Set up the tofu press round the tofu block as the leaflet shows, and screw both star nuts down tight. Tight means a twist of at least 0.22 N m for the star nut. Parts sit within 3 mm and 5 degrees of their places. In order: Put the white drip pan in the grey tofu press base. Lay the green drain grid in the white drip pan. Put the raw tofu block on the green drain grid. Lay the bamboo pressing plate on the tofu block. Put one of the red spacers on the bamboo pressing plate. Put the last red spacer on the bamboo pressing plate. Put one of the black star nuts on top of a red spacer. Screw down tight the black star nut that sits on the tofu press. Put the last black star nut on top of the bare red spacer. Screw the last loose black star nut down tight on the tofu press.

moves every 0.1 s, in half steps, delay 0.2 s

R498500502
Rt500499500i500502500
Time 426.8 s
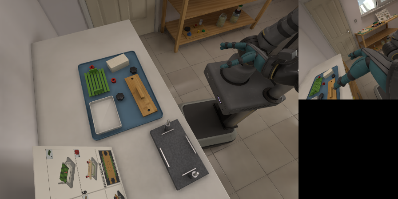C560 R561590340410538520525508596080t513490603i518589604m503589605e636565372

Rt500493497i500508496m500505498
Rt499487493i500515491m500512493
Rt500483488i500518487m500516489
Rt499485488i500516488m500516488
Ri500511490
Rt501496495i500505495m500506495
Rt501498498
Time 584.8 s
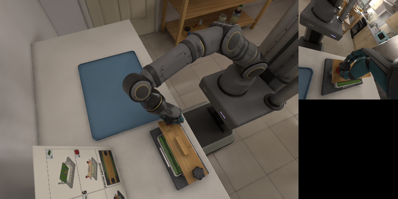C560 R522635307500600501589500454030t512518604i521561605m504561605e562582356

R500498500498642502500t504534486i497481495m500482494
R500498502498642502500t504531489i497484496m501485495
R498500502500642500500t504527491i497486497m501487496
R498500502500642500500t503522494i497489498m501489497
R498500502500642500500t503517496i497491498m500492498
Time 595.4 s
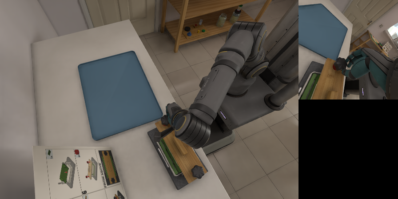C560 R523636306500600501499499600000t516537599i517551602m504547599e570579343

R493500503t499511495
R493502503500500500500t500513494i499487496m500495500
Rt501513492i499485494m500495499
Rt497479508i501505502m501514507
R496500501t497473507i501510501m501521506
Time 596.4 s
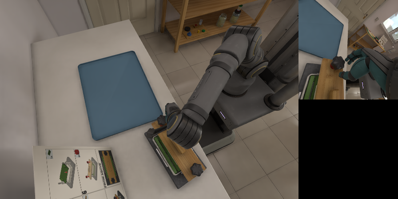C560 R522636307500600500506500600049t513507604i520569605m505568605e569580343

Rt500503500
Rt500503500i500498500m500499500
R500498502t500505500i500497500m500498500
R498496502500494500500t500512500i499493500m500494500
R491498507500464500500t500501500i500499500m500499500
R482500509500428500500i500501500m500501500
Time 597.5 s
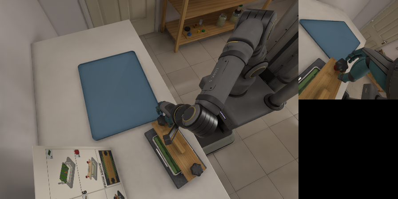C560 R517636308501600500436501577047t513510604i520569605m505569605e580570352

R498500498498364500500t500503500i500497500m500497500
R500498500498374500500t500509500i500491500m500492500
R498498502498388502500t500503500i500497500m500496500
R496496501497424504500t501513498i499494499m500495499
Rt502524494i499489498m500490497
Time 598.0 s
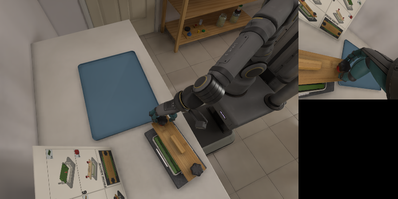C560 R517636307501600501402501482038t513515604i520565605m505565605e597562361

Rt503534488i498483496m499485495
Rt503531488
Rt504534486i498480495m500483494
Rm500483494
hold
hold
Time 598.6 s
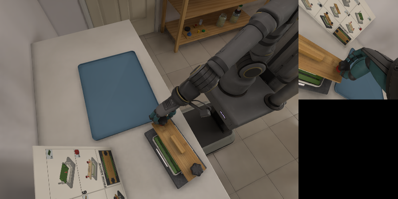C560 R517636307500600500404500473030t512519604i520563605m505561604e600562361

hold
R500498500500514500500
R500498500500528500500
R498498500500538500500
R498498502500542500500
R498498502500542500500
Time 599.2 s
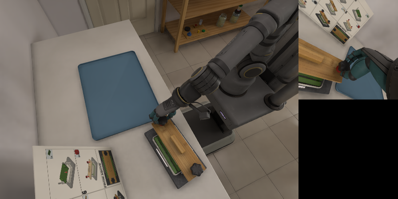C560 R517636307500600500401500488030t508519604i520562605m505562605e598562361

R497498504500542500500t511534485
R498498502500534500500
R498498502500524500500
R498500502500494500500t515534485
R500500502500488500500
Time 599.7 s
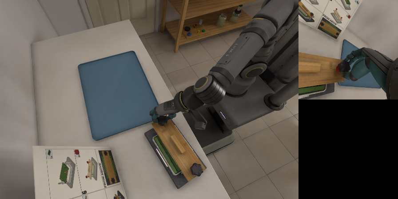C560 R516636307500600500401500513028t505520603i521562605m505561604e594563360

hold
Rt514534484i497480494m500486495
hold
R499500496500502500500
R499500496500512500500
R499500496500522500500
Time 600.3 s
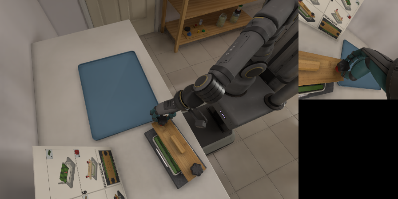C560 R517636308500600500400500507028t509520604i520562605m505559604e596563360

R499498496498530500500t514535484
R499498494498530500500
R499500494500522500500
hold
Rt517534484i497479494m500488496
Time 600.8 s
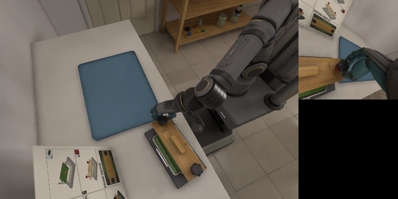C560 R517636308500600500403500525027t507521603i520562605m505558604e593563359

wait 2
R497498491498500498500t514525491i498485496m500491497
Rt504508499i499496499m500497499
Rt500499500i500501500m500501500
Rt500499500i500501500m500502500
Rt501499500i500502500m500502500
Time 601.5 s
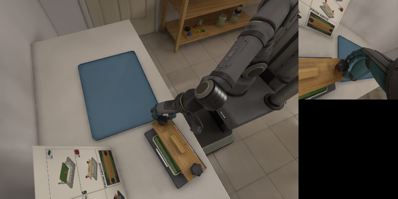C560 R517636308500600500403500526029t506519604i520563605m505559604e592564359

Rt502499500i500502500m500501500
Rt503493500i500506500m500505500
R500500500t505487500i500510500m501512500
Rt505489500i500507500m501512500
Rt504495500i500502500m501506500
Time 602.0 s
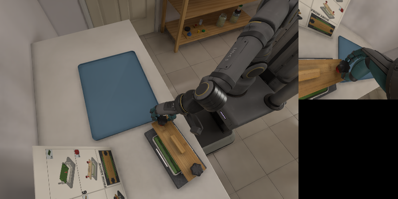C560 R517636307500600500403500526043t509512604i520569605m505567605e592564358

R500490502t502500501m500499500
R500472502500498502500
R502454502503490509500t500495500i500505500m500504500
R506444503505476521500t500489500i500511500m500511500
R513440506505462533500
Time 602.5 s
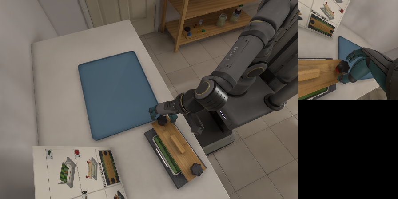C560 R517633307499600500403500525052t512507604i520572605m505572605e594563359

R519440509503452541500m500507500
R522446512503452541500
R522456512500462535500
R516470511500474524500
R509484506
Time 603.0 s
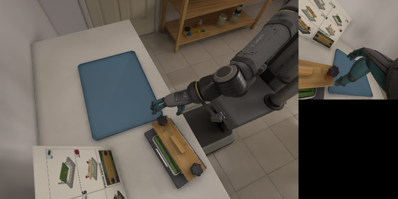C560 R519620308474596498404473496074t512496604i520583605m505583605e617562362

hold
hold
hold
hold
hold
hold
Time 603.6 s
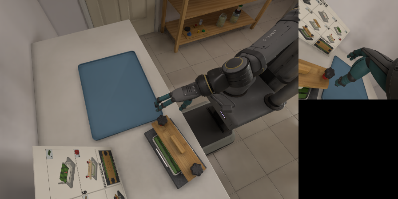C560 R521618309466594496407466488074t512496604i520583605m505583605e621562363

R498502500
hold
hold
R498500502
hold
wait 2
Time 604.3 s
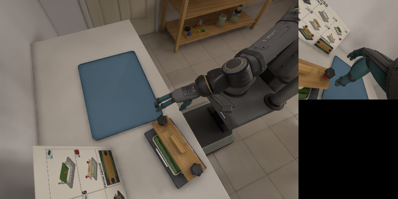C560 R521618309466594496407466488074t512496604i520583605m505583605e621562363

hold
hold
hold
hold
hold
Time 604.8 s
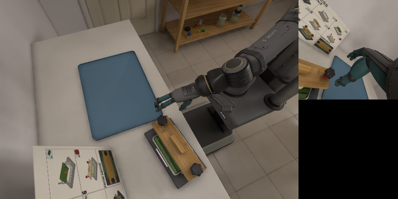C560 R521618309466594496407466488074t512496604i520583605m505583605e621562363

done
